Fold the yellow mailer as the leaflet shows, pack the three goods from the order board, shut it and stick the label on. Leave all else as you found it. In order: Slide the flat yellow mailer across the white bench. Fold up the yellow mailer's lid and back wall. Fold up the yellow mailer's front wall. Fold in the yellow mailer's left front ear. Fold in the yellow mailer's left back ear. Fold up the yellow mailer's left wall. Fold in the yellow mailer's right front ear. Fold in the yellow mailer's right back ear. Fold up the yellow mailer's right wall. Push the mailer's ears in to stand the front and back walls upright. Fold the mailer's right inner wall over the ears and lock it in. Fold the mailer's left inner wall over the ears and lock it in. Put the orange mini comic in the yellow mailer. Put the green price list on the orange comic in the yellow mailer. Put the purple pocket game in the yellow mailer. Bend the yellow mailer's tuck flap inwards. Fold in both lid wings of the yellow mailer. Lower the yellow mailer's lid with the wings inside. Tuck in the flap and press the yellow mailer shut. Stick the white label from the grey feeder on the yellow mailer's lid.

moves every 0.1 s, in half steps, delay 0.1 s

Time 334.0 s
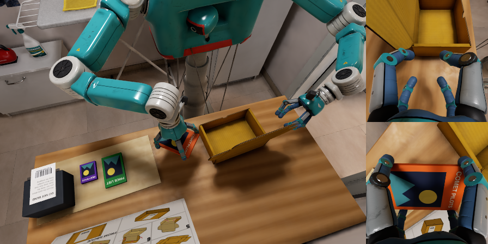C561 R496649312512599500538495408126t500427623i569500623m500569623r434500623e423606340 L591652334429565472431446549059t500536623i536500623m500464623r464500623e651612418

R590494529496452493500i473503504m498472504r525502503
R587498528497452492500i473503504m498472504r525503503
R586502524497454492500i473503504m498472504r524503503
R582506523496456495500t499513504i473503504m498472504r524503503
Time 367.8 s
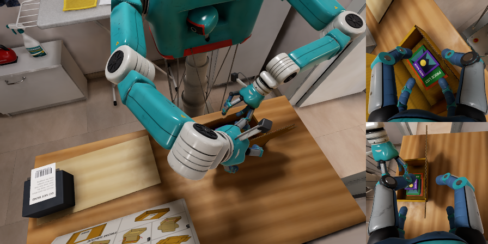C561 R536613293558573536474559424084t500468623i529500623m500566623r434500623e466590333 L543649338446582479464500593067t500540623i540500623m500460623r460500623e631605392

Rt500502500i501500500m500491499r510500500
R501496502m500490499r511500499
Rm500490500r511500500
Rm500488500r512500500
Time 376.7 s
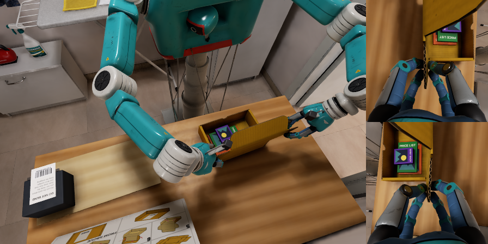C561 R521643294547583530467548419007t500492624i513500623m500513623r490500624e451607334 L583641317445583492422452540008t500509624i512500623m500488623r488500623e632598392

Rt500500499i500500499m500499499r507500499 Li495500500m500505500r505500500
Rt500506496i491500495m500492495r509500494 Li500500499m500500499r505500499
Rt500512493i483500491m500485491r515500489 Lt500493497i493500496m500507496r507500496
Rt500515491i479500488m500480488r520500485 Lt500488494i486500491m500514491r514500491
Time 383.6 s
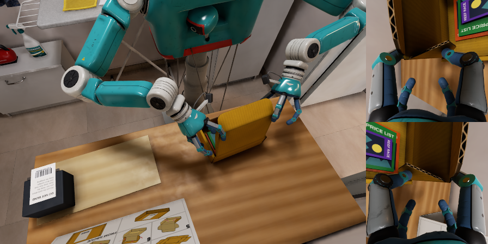C561 R521641307564569467480474406068t500458623i541500623m500540623r460500624e419619346 L575638329477569431419526553069t500541624i540500624m500459623r460500624e647597407

R498522539456464525500 L472520529488534451500
R501526535458466525500t500499501 L475524525489534453500
R503530533460468524500i498500500m500499500r501500500 L477528520489532455500t500501500
R503530528463470523500t500505500i493500499m500493499r507500499 L479528518490530459500
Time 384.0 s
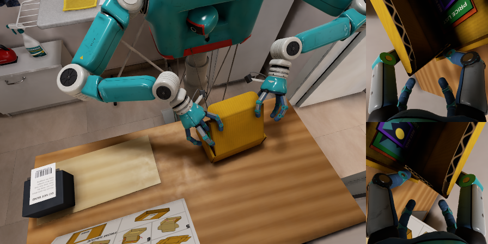C561 R521646314561569461511444418070t500457623i541500623m500540623r460500624e417618347 L570644334484570430450556566070t500543624i540500624m500459623r460500624e644594402

R501530521475480515500t500509499i487500498m500487498r513500498 L486528515492520471500t500499500
R493528511488490508500t500511498i486500498m500487497r513500497 L496526514496510487500
R481522500t500507499i492500499m500495499r505500499 L511518515499504496500t500497499i496500499m500504499r504500499
R468510492t500502500i498500500m500502501r498500501 L524508515t500493499i490500498m500510499r510500498
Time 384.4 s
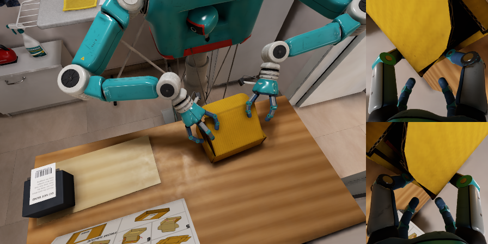C561 R520652317559569458528434430051t500465622i533500622m500529621r471500621e417619347 L568650337488569429470566569070t500543624i540500624m500459623r460500624e641596399

R461494498t500498500i502500500m500506501r494500501 L518500511t500491498i488500497m500513497r512500497
R463476508503500501500i503500500m500506501r494500501 Lt500501500i504500500m500497500r496500500
R478444516515500508500t500494501i506500501m500508501r492500501 Li509500501m500492501
R496416525528500514500t500490501i512500501m500513501r487500501 Li511500502
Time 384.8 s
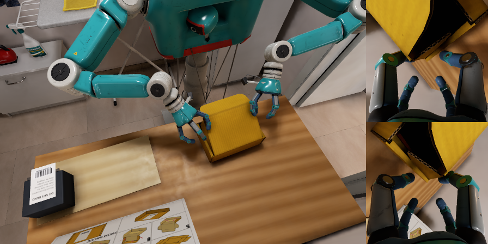C561 R513650318558571460529436429056t500464622i534500622m500534622r466500623e410615350 L571650338488569429470566569059t500538622i534500622m500466622r466500622e644596402

R520416548537500517500t500487501i515500501m500515501r485500501 Li508500501r496500501
R537434568540500518500t500490500i512500500m500512500r488500500 Li506500501
R551454578540498518500t500494500
R560470579537498517500
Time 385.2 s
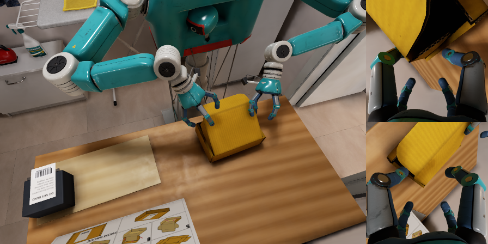C561 R518634329549585481535461415084t500451623i548500623m500548623r452500624e418603341 L571651338488569429470566569068t500541623i543500623m500460623r459500623e644596402

R565484575535500516500i502500500e601502468 Li502500500
R564496571532500514500m500501500 Li501500500
R562512566532500514500 Li500500499
R556524553529500511500 Li499500500
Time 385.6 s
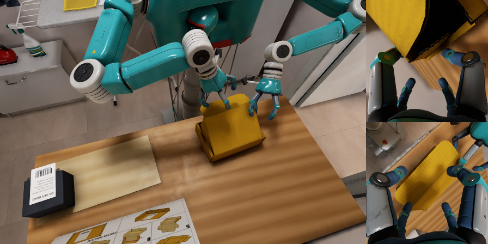C561 R532633345539592504538488408087t500450623i550500623m500550623r450500623e439602334 L571651338488569429470566569068t500541623i544500624m500459623r459500623e644596402

R534518531517500507500 Li499500500
R510504511 Li498500500
hold
Li498500500
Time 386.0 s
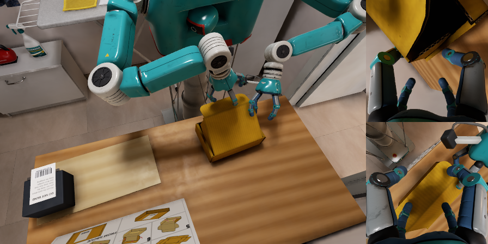C561 R538636351534593514538500408087t500449623i551500623m500550623r450500623e450604333 L571651338488569429470566569068t500541623i543500623m500459623r459500623e644596402

R500500500 Li498500500
R501512497500502500500
R501524497502504499500 Li497500500
R502532499
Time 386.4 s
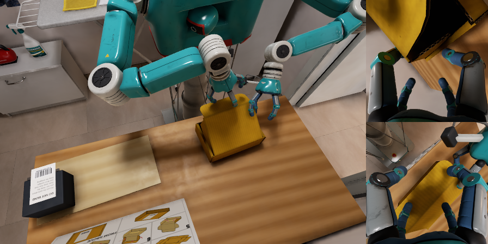C561 R538638350535593514537500407087t500449623i551500623m500550623r450500623e450605334 L571650338488569429470566569068t500541623i542500623m500459623r459500623e644596402

R502532499 L503496497503500501500
R502522499 L514478474512500511500i497500499
R500510500 L524460446520500523500i499500500
L512468422525500532500i501500500
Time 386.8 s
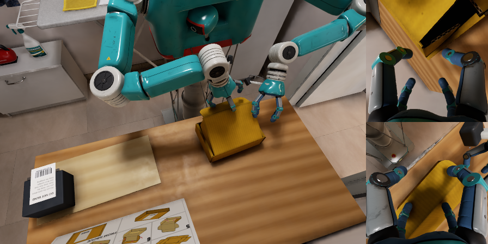C561 R538644350535593514537500407087t500449623i551500623m500550623r449500623e449608335 L573648335484572433466560573069t500541623i539500623m500459623r459500623e644594403

L492488406526498533500
L476504398526498533500
L471514400525498532500
R501498502r499500500 L471520406525498530500
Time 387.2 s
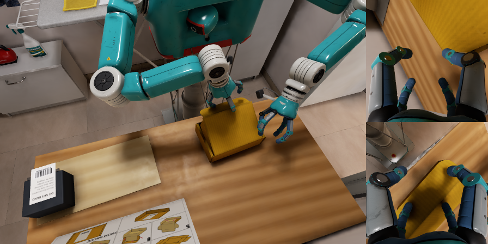C561 R538644350535593514537500407087t500449623i551500623m500550623r450500623e449609335 L570647315466578447454535582069t500541623i540500623m500459623r459500623e639588396

L469526413523498530500
L468536429522498528500
L467542446519500525500
L470544461515500520500
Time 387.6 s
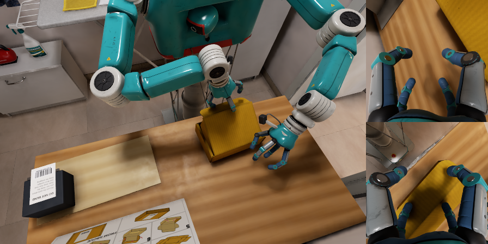C561 R538644350535593514537500407087t500450623i551500623m500550623r450500623e449609335 L562653298449576461449509585069t500541623i541500623m500459623r459500623e622599385

L484548482508498512500
R500500500497500499500 L492548501
R501506497491500497500 L498534513
R504512492485500494500 L496518518500500500500
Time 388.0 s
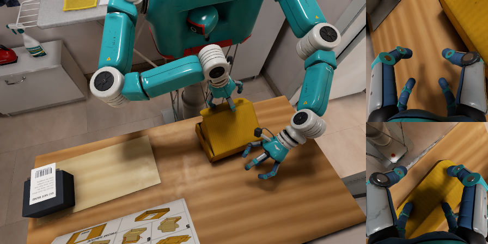C561 R538644350535593512537499407087t500449623i551500623m500550623r450500623e449609335 L558664295443574465448500585069t500541623i541500623m500459623r459500623e609609382

R504516488482500491500 L494504519
R507516483485500492500r498500500 L495500516
R511512475497500499500 L496500512t500501500
R513508470512500504500
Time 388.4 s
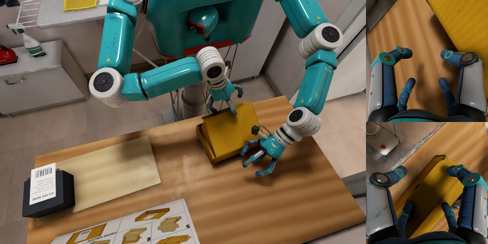C561 R539648347539592503536488408087t500449623i551500623m500550623r449500623e447610335 L558665298443574465448500585065t500538623i541500623m500459623r459500623e613610384

R513504468517500507500 Lt500504501
R512502473516500505500r499500501 Lt500505501
R508506485 Lt500506501
R501514497
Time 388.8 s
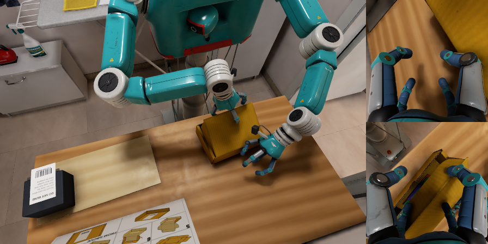C561 R542649341535593513536500407087t500449623i551500623m500550623r449500623e451610335 L558665298443574465448500585065t500538623i541500623m500459623r459500623e613610384

R497522505493498498500 Lt500506500
R496528508488498496500 Lt500507500
R497530509483500493500r501500500
R497530511482504491500 Lt500508500
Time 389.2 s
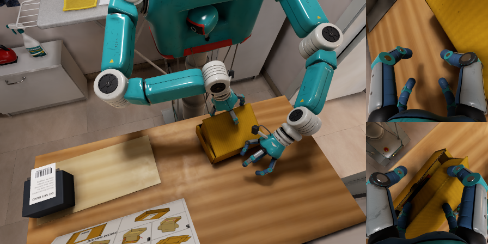C561 R541654343537593507536493407090t500449623i550500623m500552623r448500624e450612336 L558665298443574465448500585066t500538623i541500623m500459623r459500623e613610384

R502520512488516496500
R509512514497530499500m500497501 Lt500508500
R512508517500538500500m500495501r502500500
R508510518503538501500m500494501
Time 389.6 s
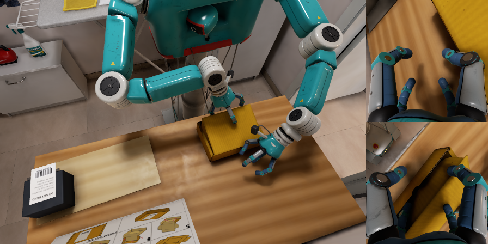C561 R542657346540591494523484404092t500450623i551500623m500555623r449500623e449615337 L557665298442574465448499585069t500542623i541500623m500459623r459500623e613610384

R504520518504532501500m500492501
R501530515504526501500m500491501 Lt500502500
R498540513i499500500m500490501 Lt500501500
R495548510m500489501r497500501 Lt500499500
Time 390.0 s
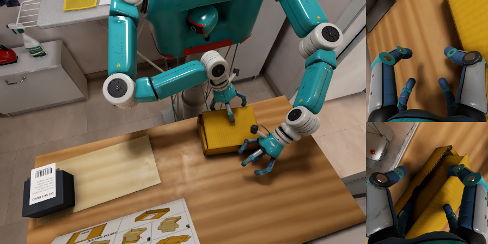C561 R544658349538591485505482402092t500449623i552500623m500555623r453500622e453618338 L557665299443574465448500585073t500545623i541500623m500459623r459500623e613610384

R498542507m500490501r495500501 Lt500498500
R497542509r495500501 Lt500496500
R496542508508504499500m500490501r494500501
Rr493500501 Lt500497500
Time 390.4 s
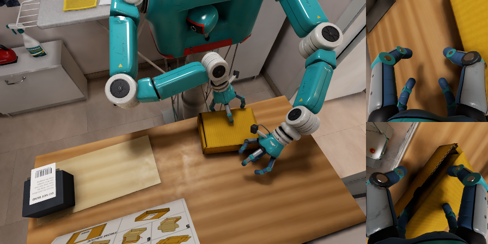C561 R543661349537592484504481402090t500449623i551500623m500553623r453500623e454619338 L557665299443574465448500585070t500543623i541500623m500459623r459500623e613610384

Rr492500501
Rm500489501r492500501
Rr491500501
hold
Rr490500501
Rm500488500r490500500
Rr489500500
Rm500487500 L501498496
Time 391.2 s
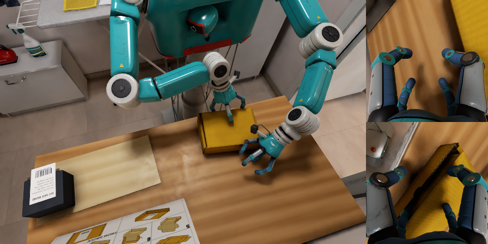C561 R544661349535592484504481402090t500449623i551500623m500552623r452500624e455619338 L557665299443574465448500585068t500541623i541500623m500459623r459500623e613610384

Rr489500500
Rr488500500
hold
Rm500486500r487500499
R496526506509502497500
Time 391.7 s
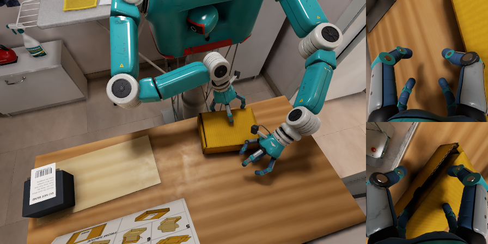C561 R544661349535592484504481402090t500449623i551500623m500552623r452500624e455619338 L557665299443574465448500585068t500541623i541500623m500459623r459500623e613610384

R498506501508500506500r487500499
R499494498513500513500r487500499
R499488498523500518500m500486501r488500498 L499498503
R502486499531500523500e531488498
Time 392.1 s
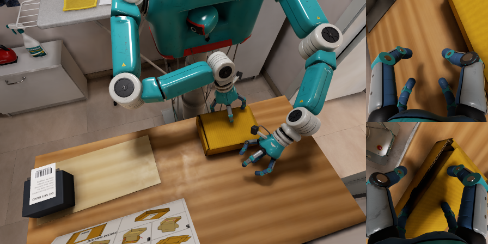C561 R543660348527595488505486401084t500449623i551500623m500547622r444500624e458617337 L557665298443574465448500585068t500541623i541500623m500459623r459500623e613610384

R502486499530500526500m500492501r497500499 L501498502
R503486501530498528500r499500499
R504486499530498528500m500494501r502500499
R503488501524498521500m500496501r504500500
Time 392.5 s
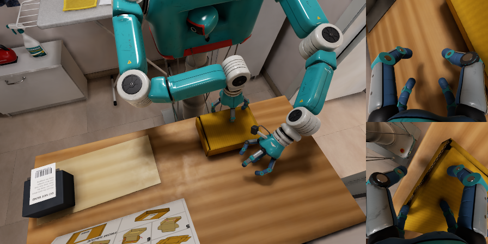C561 R543657348510599508505508400081t500449623i551500623m500544623r440500623e465613337 L557665298443574465448500585068t500541623i541500623m500459623r459500623e613610384

R501494504m500500501r507500500
R499498504503500503500m500502500r507500501
Rm500503500
Rm500504500
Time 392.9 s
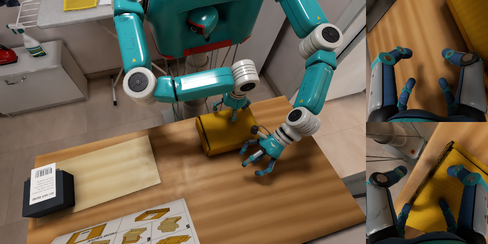C561 R544656348503599516505516401081t500449623i551500623m500544624r447500623e470611337 L557665298443574465448500585068t500541623i541500623m500459623r459500623e613610384

R500504500m500505500
R498512501m500506500
R499518503m500507499
R499520503m500508499
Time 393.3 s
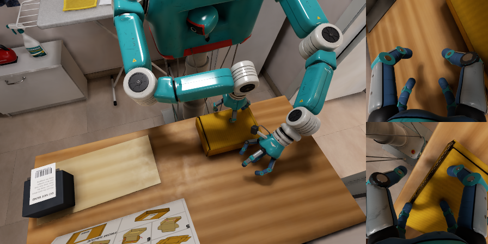C561 R544658348503599516505516401083t500449623i551500623m500545624r449500623e470612337 L557665298443574465448500585068t500541623i541500623m500459623r459500623e613610384

R501518502m500508499
R500516500m500508500
R500514500m500510500
Rm500511501
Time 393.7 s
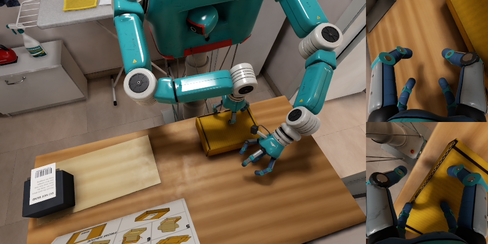C561 R544660348503599515504515401083t500449623i551500623m500545622r449500623e470613338 L557665299443574465448500585068t500541623i541500623m500459623r459500623e613610384

Rm500512501
Rm500513502
Rm500515502
Rm500516502
Rm500516501
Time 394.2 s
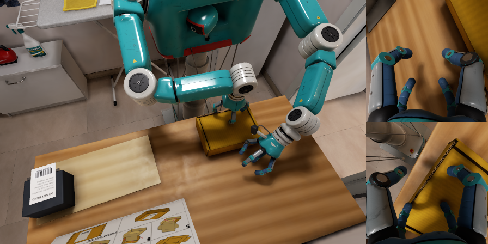C561 R544660348503599514504514401083t500449623i551500623m500546622r449500623e470613338 L557665299443574465448500585068t500541623i541500623m500459623r459500623e613610384

R500504500m500517501 L501492497
R500492500m500518500 L502480493
R499466498m500518500 L503458491
R497436499t500501500i499500500m500515498 L502432493
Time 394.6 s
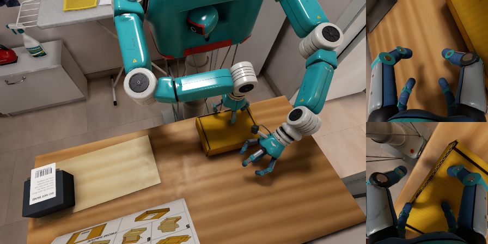C561 R544659349502599515504514401090t500449623i551500623m500553624r449500623e470613338 L557663298443574465448500585068t500541623i541500623m500459623r459500623e613609383

R478416499501506497500t500509500i491500500m500493500r509500500 L500436500
R448416490500516494500t500512500i488500500m500489500r511500500e441460480 L499468503t500499500i499500500m500501500r501500500
R419430479501522489500t500509500i488500500m500488500r511500500e404460479 L510472509505488503500t500491500i491500500m500509500r509500500
R402446472501524489500i488500500m500488500r512500500 L525440519516470509500t500498500i497500500m500503500r503500500
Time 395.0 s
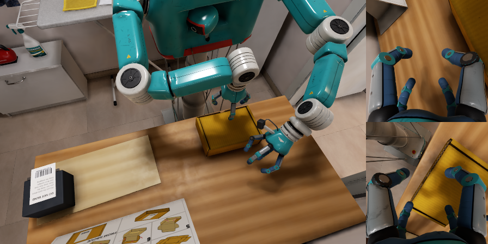C561 R539645347505599516499516401088t500456623i544500623m500558623r455500624e464605334 L558653297443574465448500585068t500541623i540500623m500459623r460500623e615603383

R394460474499524492500t500508500i488500500m500488500r512500500 L549428534522456514500t500493498i490500498m500510498r510500498
R388468474499524492500t500512500i488500500m500488500r513500500 L569442549524452515500t500494500i495500500m500505500r506500500
R385474471501524489500t500512500i495500500m500488500r506500500 L580462555524452515500t500495500
R385478471501524489500t500506500i495500500m500488500r506500500 L584474556524454515500t500497501i497500501m500503501r503500501
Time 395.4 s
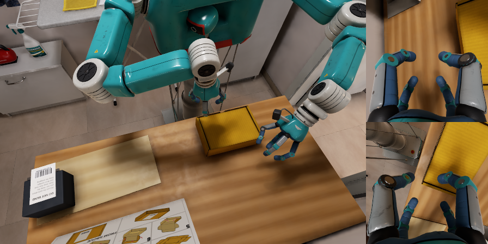C561 R517635341516598513483516403064t500466624i531500623m500544623r468500624e438601334 L568641303447575460427484566052t500533622i532500622m500468622r468500623e629593389

R384482469499526492500t500505500i496500500m500488500r504500500 L589482557523452518500t500497499i496500499m500504499r505500499
R384484469499526492500m500488500 L587488559525452517500t500491497i487500496m500512496r513500496
R382486470501526489500t500504499i496500499m500497499r505500498 L590494561524454515500t500497499i496500499m500503499r504500499e556468566
R382486468501524489500t500508497i489500496m500492497r511500496 L587496559524454515500t500494499i492500498m500508498r508500497
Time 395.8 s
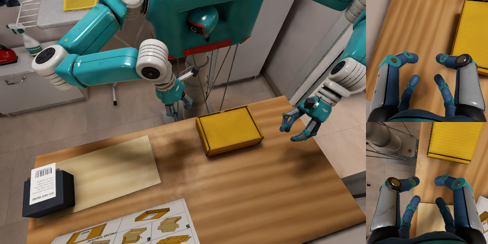C561 R492631334526596509466518408043t500475624i526500623m500531623r474500624e410597345 L587638315453577456412466533041t500527622i527500622m500473622r474500622e645586403

R384488467499524490500t500499500i499500500m500496500r500500499 L563498544518464511500t500504502i505500502m500495502r494500502
R386490469499526490500t500498501i502500501r497500501 L530500521m500495502
R385492467499526490500i505500502 Li506500502
R385494467501524489500 L497498499500500500500
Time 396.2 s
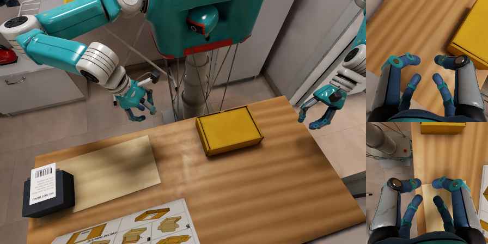C561 R467629326535594503451521416035t500477623i522500622m500525623r478500622e389587365 L600638324459579454410457507040t500527623i525500622m500474622r475500622e652582413

R386494469501524491500
R388496468501524491500
R390498467501524489500
R390498467499524490500e519424532
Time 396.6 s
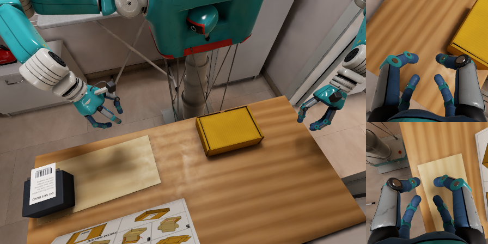C561 R442629319542591496438526426036t500476623i524500623m500525623r475500623e382568382 L600638323459579455410456506044t500529623i528500623m500471623r472500623e652582413

R390498467499526490500e513460519
R392500467499524490500e503488509
R392504469499522490500
R396504472499522492500
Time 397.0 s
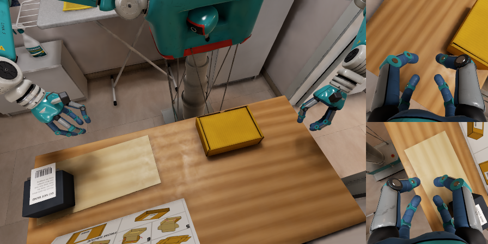C561 R418629312547587488427530438036t500476623i524500623m500525623r475500623e385557387 L600638323459579455410456506044t500529623i528500623m500471623r472500623e652582413

R398504473499522492500 L501498502
R400506472499522492500
R404508471501522491500
R406508472499520492500
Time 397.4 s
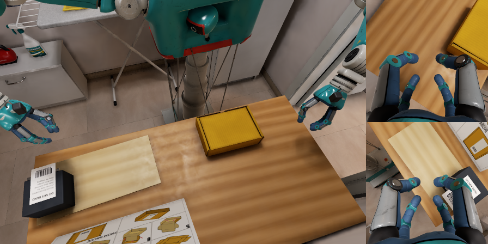C561 R396630306550584479420535451036t500476623i524500623m500525623r475500623e383564385 L600638323459579455410457507044t500529623i528500623m500471623r472500623e652582413

R408510472497520492500
R411512473497520492500
R421520478499518492500
R430528481500516494500
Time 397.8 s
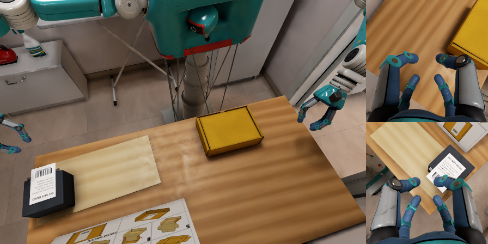C561 R376633300552581471416540463036t500476623i524500623m500525623r475500623e381579380 L600638323459579455410457507044t500529623i528500623m500471623r472500623e652582413

R447528486501514496500
R472516492
hold
hold
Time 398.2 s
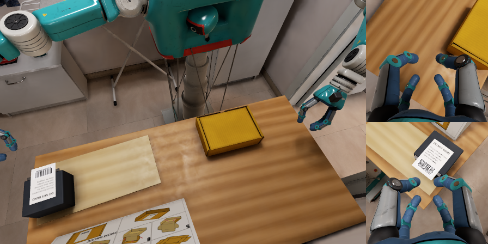C561 R366639297552579467415544471036t500476623i524500623m500525623r475500623e386591369 L600638323459579455410457506044t500529623i528500623m500471623r472500623e652582413

hold
R498498501
R498498501
hold
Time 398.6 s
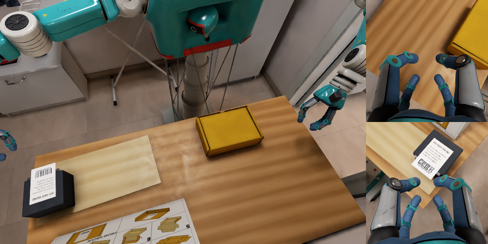C561 R366639297552579467415544471036t500476623i524500623m500525623r475500623e386591369 L600638323459579455410457507044t500529623i528500623m500471623r472500623e652582413

hold
R513516494499502498500
R525536487
R529548486497500499500
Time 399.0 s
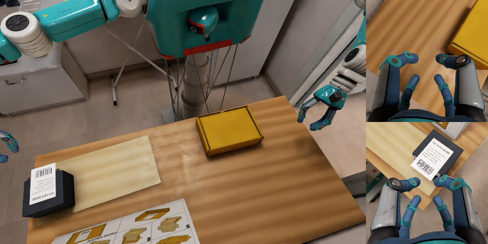C561 R368642296552579467415544471036t500476623i524500623m500525623r475500623e386591369 L600638323459579455410457507044t500529623i528500623m500471623r472500623e652582413

R526550489497502499500 L499496503
R523550494499502496500
R518548498
R513548502497502499500 L501498502
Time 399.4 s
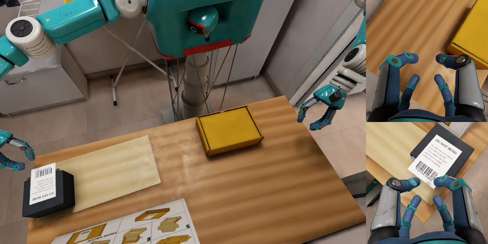C561 R373653294553577465416545471036t500476623i524500623m500525623r475500623e385596371 L600638324459579455410457507044t500529623i528500623m500471623r472500623e652582413

R510542505497502499500
R514526497496504495500
R519510487496506493500
R520502485
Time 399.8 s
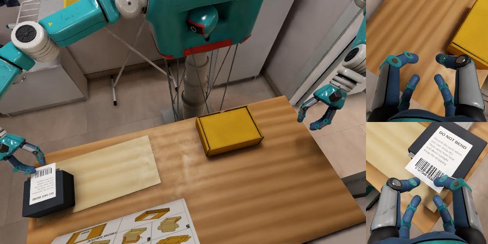C561 R376660293554575462416546472036t500476623i524500623m500525623r475500623e385601372 L600638324459579455410457507044t500529623i528500623m500471623r472500623e652582413

R518498485499502498500
R514498491
R507498496
hold
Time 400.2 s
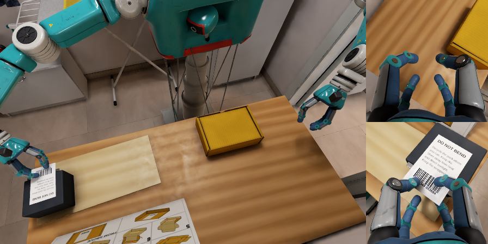C561 R379661290555574461416547473036t500476623i525500623m500525623r475500623e385601372 L600638324459579455410457507044t500529623i528500623m500471623r472500623e652582413

R500498500
hold
Rt500506500i495500500m500495500r505500500
hold
Rt500506500i495500500m500495500
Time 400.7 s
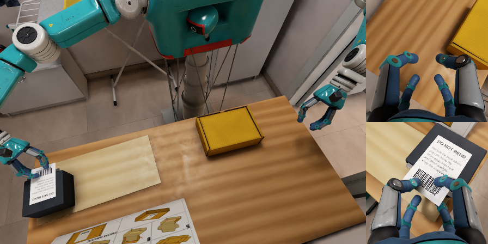C561 R379661290555574461416547473031t500478624i524500624m500523623r477500623e385601371 L600638324459579455410457507044t500529623i528500623m500471623r472500623e652582413

Rt500506499i493500499m500495500r505500500
Rt500506499i493500499m500495500r505500500
Rt500507499i493500499m500495500r505500500
Ri493500499m500495500r505500500
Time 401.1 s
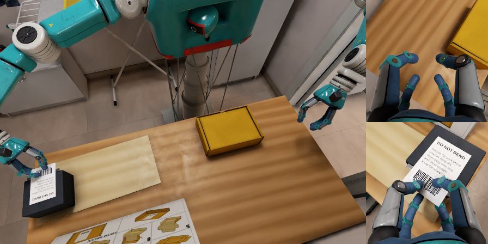C561 R380660290555574461416548473021t500483624i520500624m500517623r483500623e385601371 L600638324459579455410457507044t500529623i528500623m500471623r472500623e652582413

Rt500501499i493500499m500495500r505500500
Ri498500499m500494500r505500500
Rm500494500r505500500
Rm500494500r506500500
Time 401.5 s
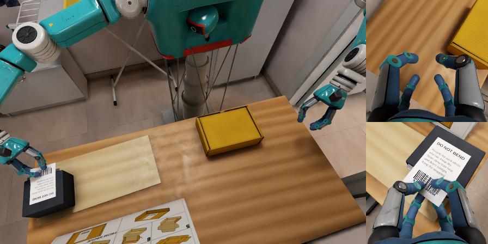C561 R380660290555574461416548473014t500485623i519500624m500512624r487500624e385601371 L600638324459579455410457507044t500529623i528500623m500471623r472500623e652582413

Rm500494499r506500499
Rm500493499r501500499
Rt500503499i492500497m500493496r507500496
Rt500507497i487500494m500488492r513500493
